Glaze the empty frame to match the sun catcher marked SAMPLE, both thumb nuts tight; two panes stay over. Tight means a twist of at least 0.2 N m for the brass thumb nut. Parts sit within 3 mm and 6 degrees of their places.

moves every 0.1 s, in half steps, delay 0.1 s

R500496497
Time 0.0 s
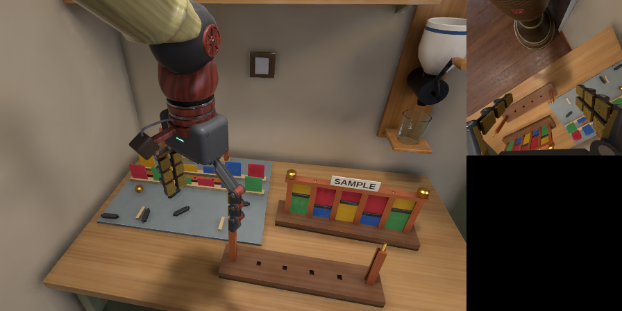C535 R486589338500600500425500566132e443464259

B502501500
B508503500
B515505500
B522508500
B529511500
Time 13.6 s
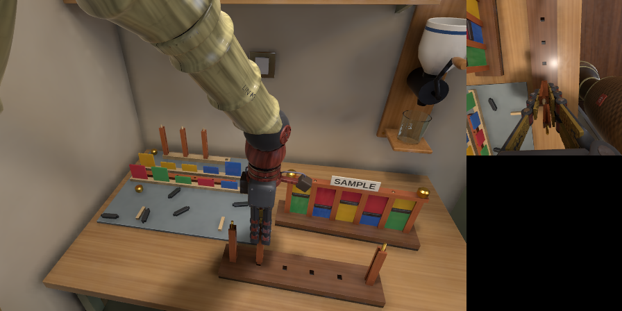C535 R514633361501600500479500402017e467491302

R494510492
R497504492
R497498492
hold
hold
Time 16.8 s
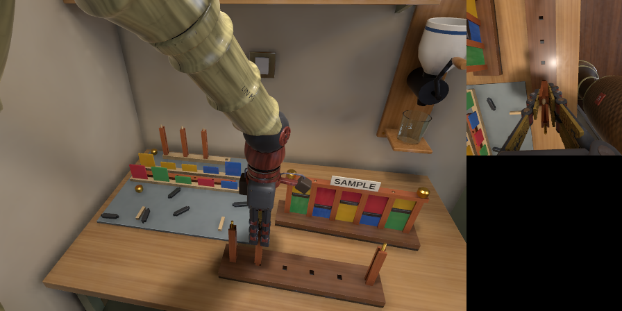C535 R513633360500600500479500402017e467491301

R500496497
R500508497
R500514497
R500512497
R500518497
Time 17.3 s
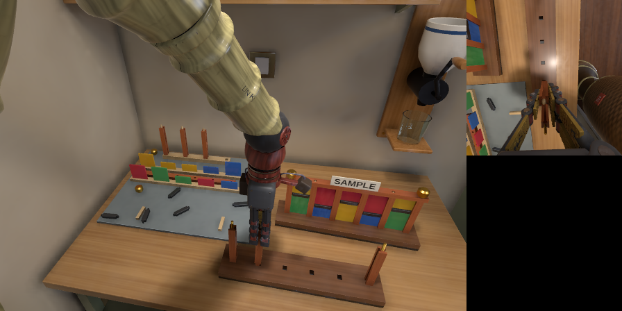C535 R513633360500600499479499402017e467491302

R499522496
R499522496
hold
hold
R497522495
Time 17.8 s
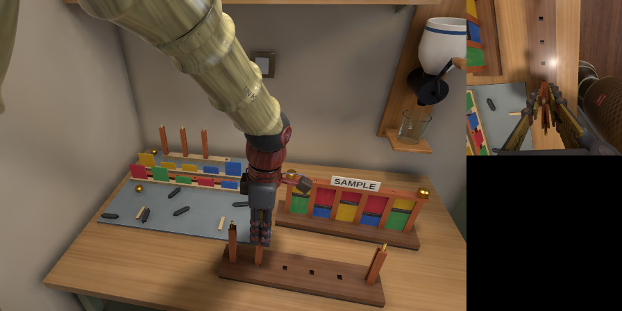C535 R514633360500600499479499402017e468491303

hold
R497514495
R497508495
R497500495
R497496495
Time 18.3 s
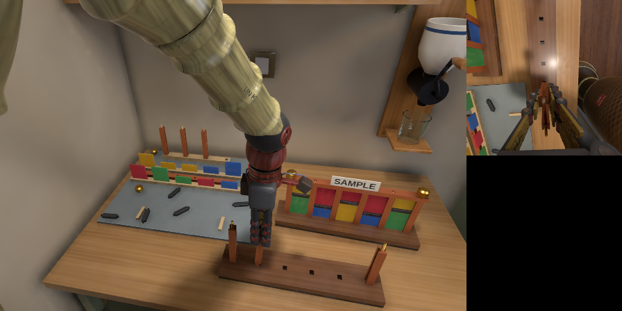C535 R514634360500600499479499402017e468491302

R497494495
hold
hold
hold
R499490498
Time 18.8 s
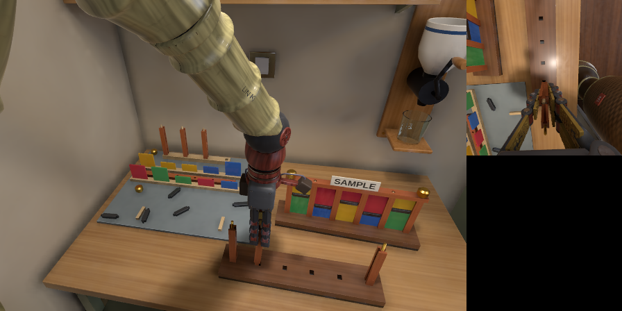C535 R514633360500600500479500402017e467491301

R499486498
R499494498
R499508496
R500514497
R502514499502498499500
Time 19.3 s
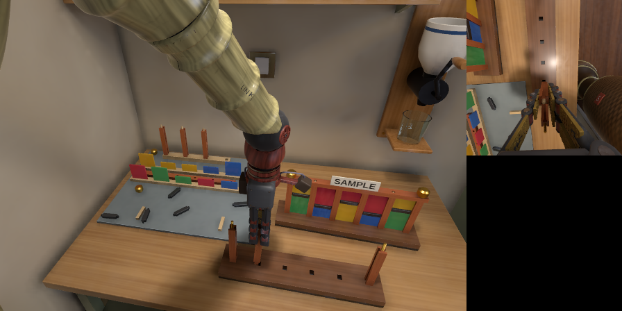C535 R513633360500600500479500402017e467491301

R500514497
R499518498
hold
R499518498
hold
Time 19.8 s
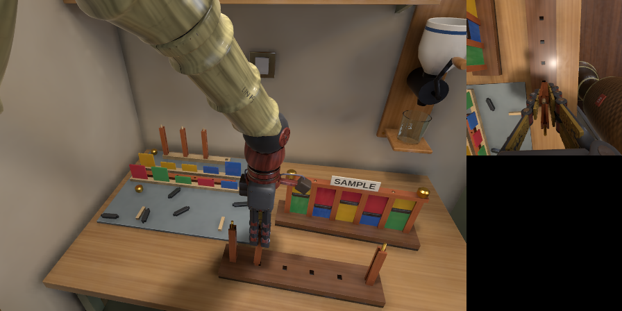C535 R514634360500600499480499402017e467491302

hold
R497510495
R497502495
R498494497
R498488497
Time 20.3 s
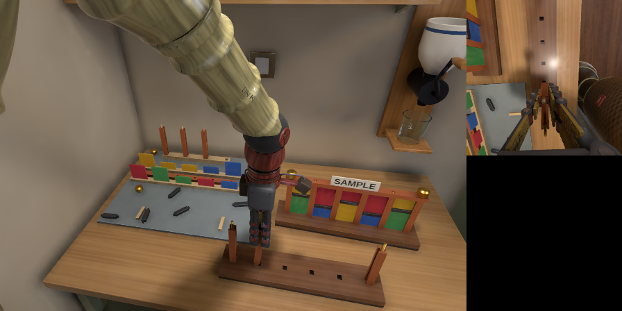C535 R514634360501600500480500402017e467491302

hold
hold
R499496496
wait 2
R500496497
R500496497501502502500
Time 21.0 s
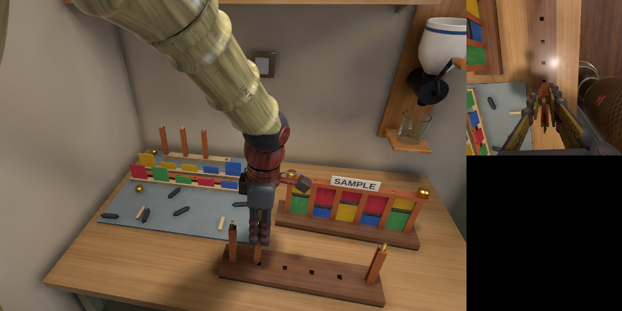C535 R513633360500600500480500402017e466490301

R500504497
R500514497
R500518497
R500516497
hold
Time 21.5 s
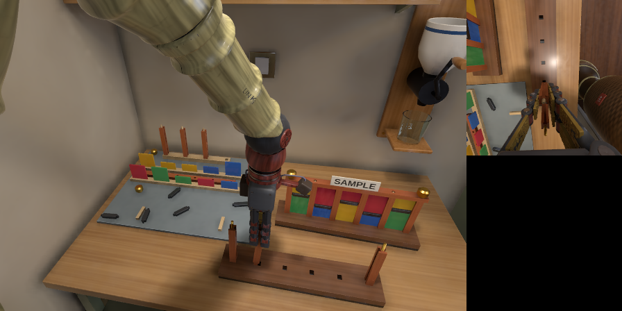C535 R514634360499600500479500402017e467491302

hold
R498516497
hold
hold
R497508495
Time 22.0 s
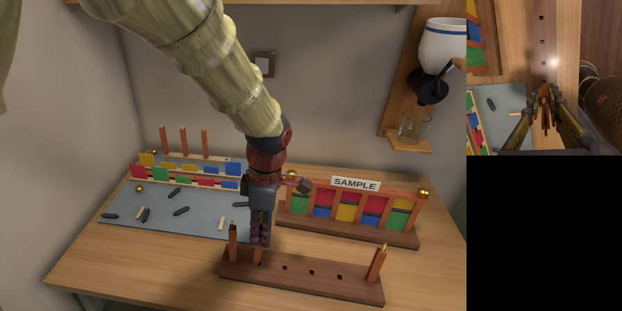C535 R514634360500600500479500402017e468491302

R497500495
R498494497
R498486497
hold
R499490496
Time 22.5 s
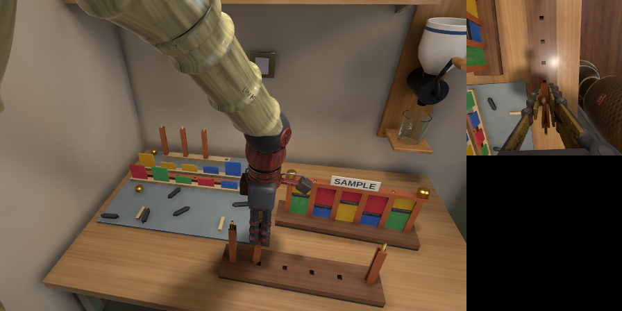C535 R514633361500600501479501402017e467491301

hold
hold
R500496497500500497500
R498496497498500494500
R498494497499500491500
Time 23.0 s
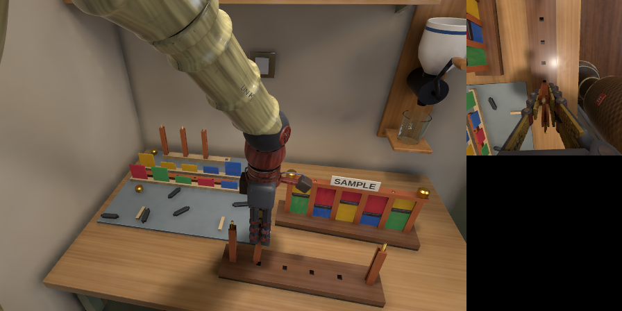C535 R514632360501600501479501402017e466490300

R496494498499500488500
R498492497500500490500
R498494497500500493500
hold
hold
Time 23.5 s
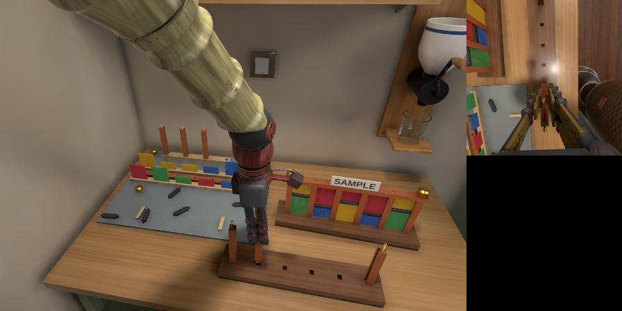C535 R513631360509600500479502402017e463489299

hold
R502502499
R502508499500502497500
R502512499
R499514498
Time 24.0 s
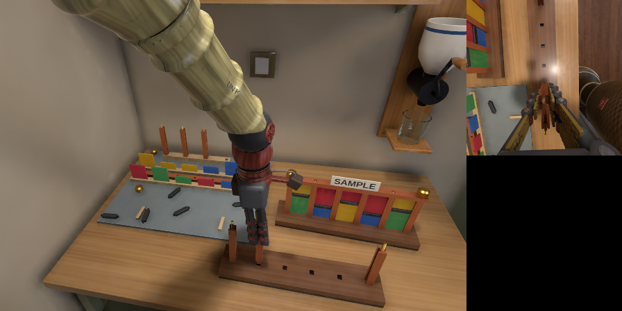C535 R513633361510600500478502402017e463490300

R499514496
R500514497
R500514497
R500510497
R500504497
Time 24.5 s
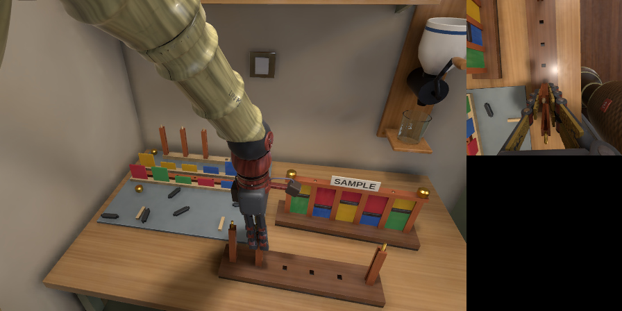C535 R513638361510599499478502402017e465492302

hold
hold
R500498497
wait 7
R500496497500500500512
hold
hold
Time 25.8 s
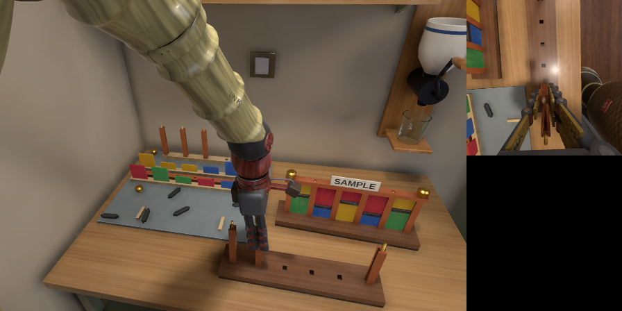C535 R513638361510600499478501402017e465492303

hold
hold
hold
hold
hold
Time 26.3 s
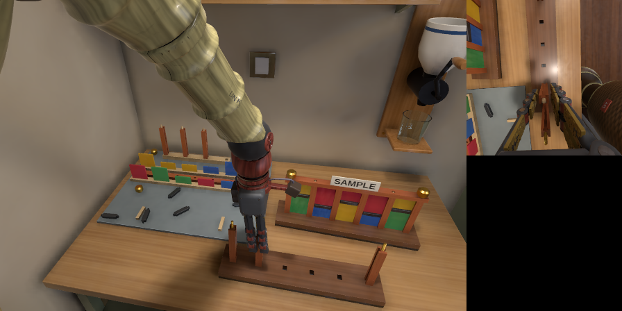C535 R513638361510599499478502402029e465492303

hold
R500486497
R499470498
R499438498
R498414501
R493404522
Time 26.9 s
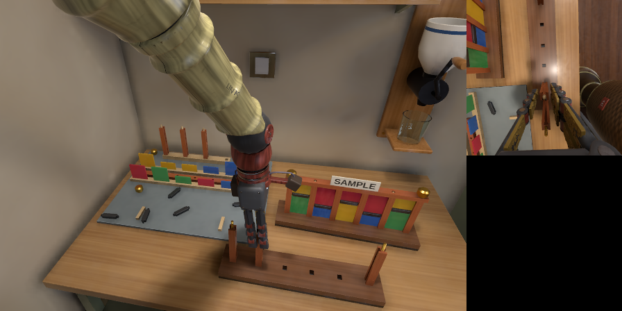C535 R513631361510599499478502402029e462489299

R483412549
R471438584500498503500
R461468608499498506500
R457490620
R455500624501500504500
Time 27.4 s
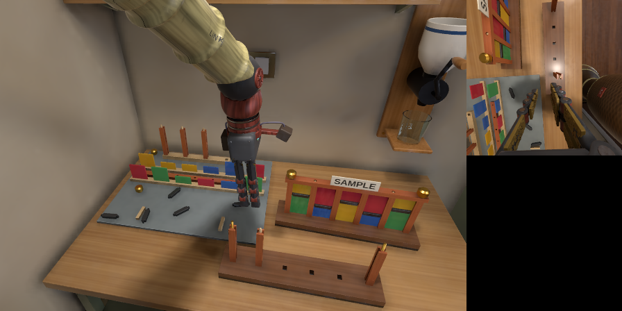C535 R507613377509600499479501402029e459487300

R453504621
R453504618502498503500
R454502620503498505500
R454504623
R455504624502500503500
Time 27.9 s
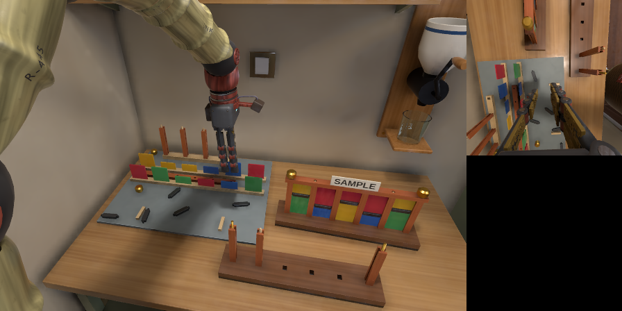C535 R495614410506600499480500402029e460495322

R454506623502500503500
R454506623503498505500
R454504620
R456504621502500503500
R454504620502500503500
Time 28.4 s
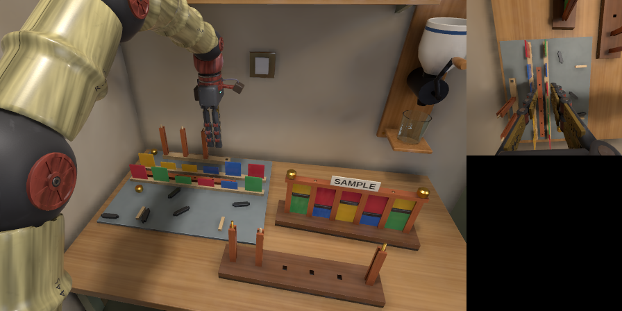C535 R484615443503600499480500402029e459511346

R459506609503498505500
R463506597
R469504585504500502500
R471504574
R478508552
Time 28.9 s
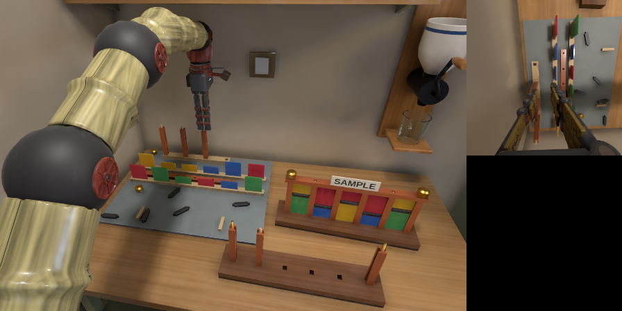C535 R474617471501600499481499402029e457535367

R489518522
R497516502
R500506493
R500498493501500502500
hold
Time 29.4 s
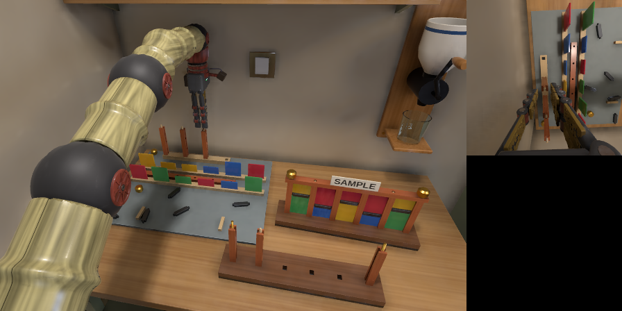C535 R471620479501600500481500402029e456547374

hold
R500506493
R499514491
R499528491
R499540491
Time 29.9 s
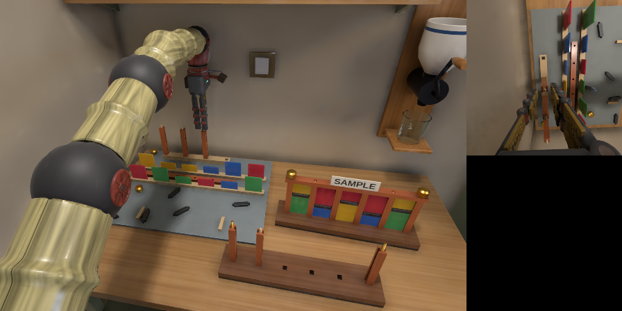C535 R471622479500600500481500402029e456548374

R500548493
R500546493503500500480
R500534493
R501518494
R500504497
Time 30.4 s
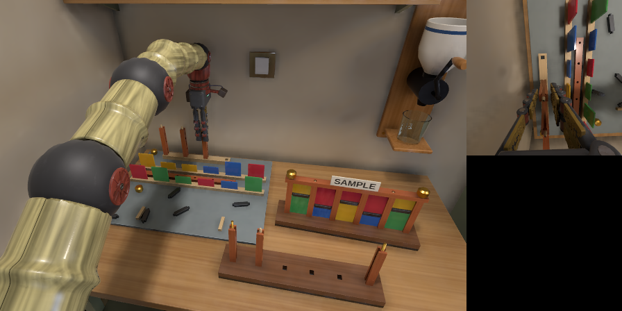C535 R471634478500600500481500402029e456549374

hold
hold
hold
hold
hold
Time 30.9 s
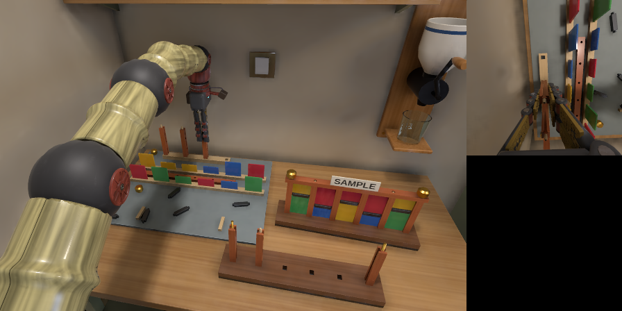C535 R471635478500600501481501402018e456550374

hold
R500494493
R499494491
R499494491
hold
hold
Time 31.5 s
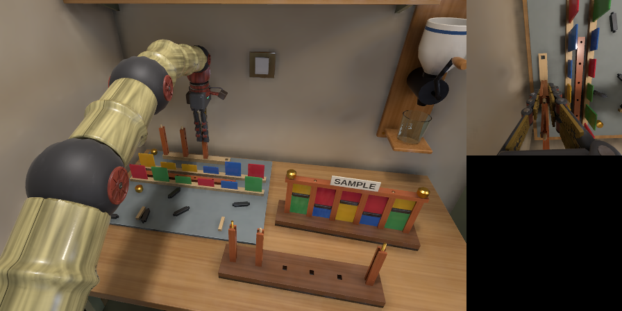C535 R471635478500600501481501402017e456548373

hold
R500484493
R500470493
R500452493
R502442489
R516438464
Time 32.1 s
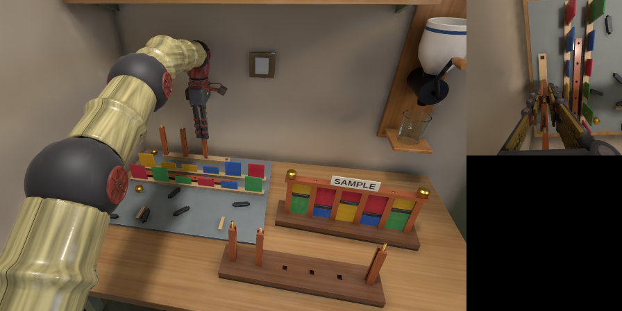C535 R471630478500600501481501402017e456546373

R531442432
R544460406
R549480392
R553494387497500500500
R555496386
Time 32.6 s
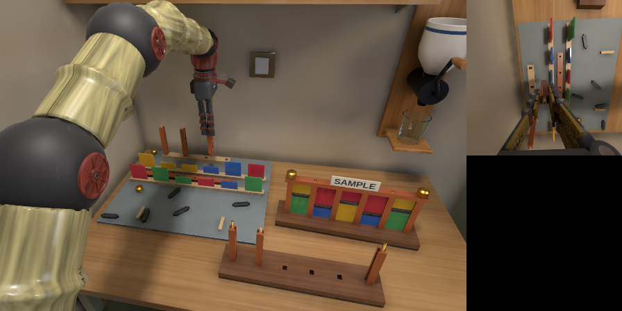C535 R479619460500600502481502402017e459523358

R557496382
R557496379
R557494379
R556494381497502500500
R557494382
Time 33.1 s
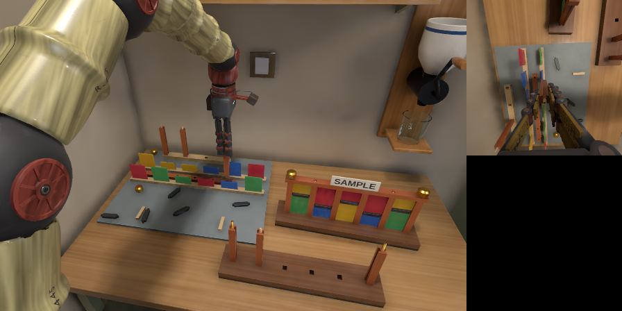C535 R494619429500600501481501402017e464506337

R557494382
R558496381
R558496381
R557496382
R557494382
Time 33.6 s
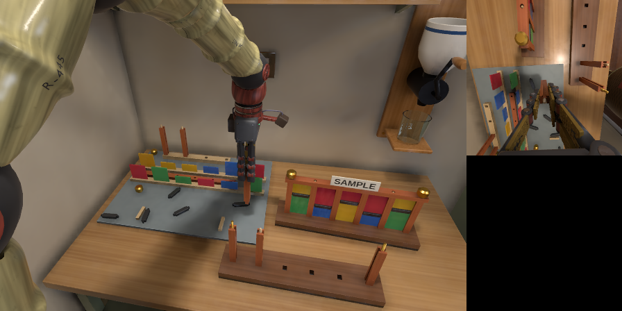C535 R509619398500600501480501402017e467495318

R557494382
R559494383
R556498385498502497500
R554506392
R538524422
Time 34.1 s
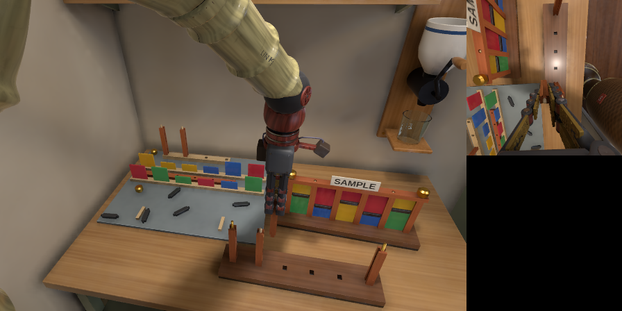C535 R524619368500600501479501402017e468490301

R522546458497500500500
R510548483
R502534496
R499514498
hold
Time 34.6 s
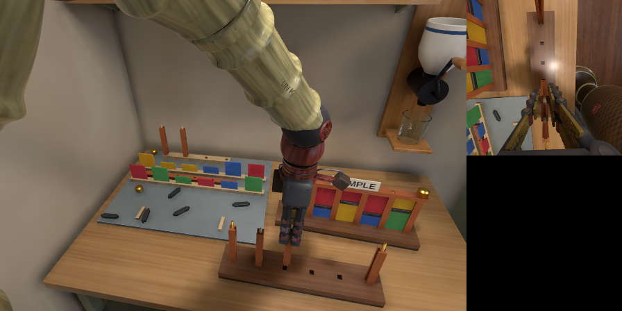C535 R530629357500600500479500402017e472492300

hold
hold
hold
hold
hold
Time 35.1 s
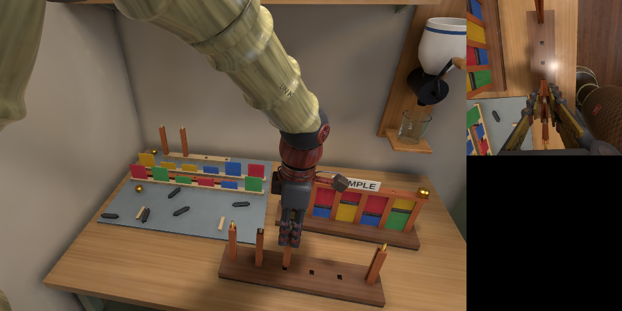C535 R529630357501600500479500402017e472492300

R500498500
hold
R500498500
hold
hold
R499502498
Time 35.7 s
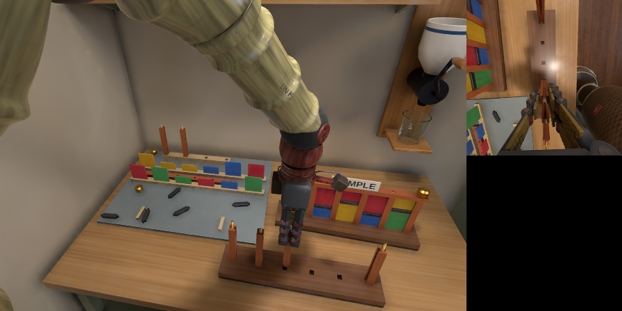C535 R530630357501600500479500402017e473492301

R499508498500500503500
R499514498
R499516498
R499516498
R499514498
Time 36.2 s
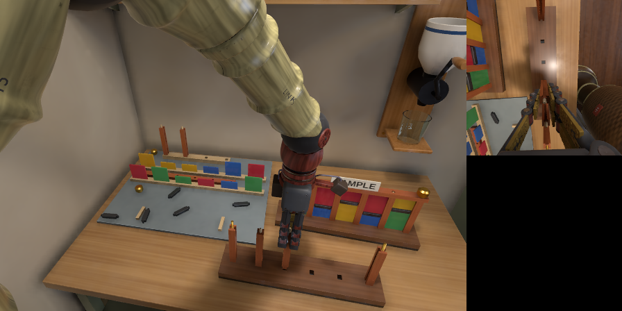C535 R529633357499600499479499402017e474493302

R500512497500500500500
R500510497
hold
hold
R498502497500500500512
